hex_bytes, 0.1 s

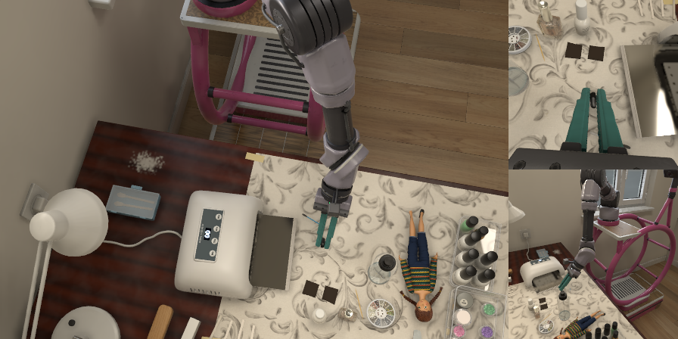R 72 1293 304, -18 77 -61, -96 0 29, 10. Camera 2098, -7 93 36, 100 7 0

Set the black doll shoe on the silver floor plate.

8488F88377A87FF871E90
